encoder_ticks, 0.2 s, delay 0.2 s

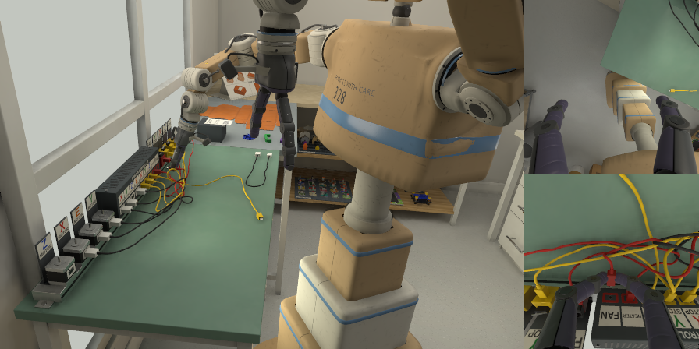R joints 77 62 -100 87 -56 -19 48, 433 -489 54, 28 -13 -95, 44 90 0, 7, tips 0 -12 146, 0 11 146. L joints 140 13 -119 97 -69 45 -100, 377 161 363, 0 0 -100, 0 -100 0, 126, tips 0 75 146, 0 -74 147. Torso joints 555. Base. Camera 623 712 583, -36 -84 -42, -93 37 5
2928,2754,907,3040,1416,1832,2597,7,0,-12,146,0,11,146,3642,2200,692,3154,1267,2565,910,126,0,75,146,0,-74,147,555,0,0,2048

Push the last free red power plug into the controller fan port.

2929,2747,909,3018,1421,1839,2584,0,0,6,137,0,-15,132,3642,2200,692,3154,1267,2565,910,126,0,75,146,0,-74,147,555,0,0,2048
